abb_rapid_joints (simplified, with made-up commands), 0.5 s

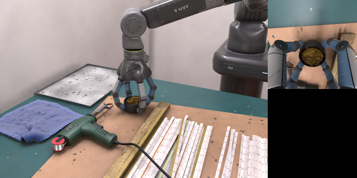R joints -17 67 -68 88 -116 -71 68, 514 -239 22, 0 0 -100, 64 76 0, 63, tips 0 -40 146, 40 0 146, 0 39 146, -39 0 146. Camera 1301 165 472, -81 -42 -41, -46 89 -1
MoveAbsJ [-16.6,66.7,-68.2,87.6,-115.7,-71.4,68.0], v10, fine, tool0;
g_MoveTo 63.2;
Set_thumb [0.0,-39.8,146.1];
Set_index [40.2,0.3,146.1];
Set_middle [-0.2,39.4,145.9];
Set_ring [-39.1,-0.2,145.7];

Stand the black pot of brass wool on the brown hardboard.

MoveAbsJ [-16.5,66.8,-68.0,87.7,-115.5,-71.1,67.9], v10, fine, tool0;
g_MoveTo 48.5;
Set_thumb [0.0,-34.8,145.1];
Set_index [33.2,-0.7,145.1];
Set_middle [-0.3,32.4,144.9];
Set_ring [-32.1,-0.2,144.7];
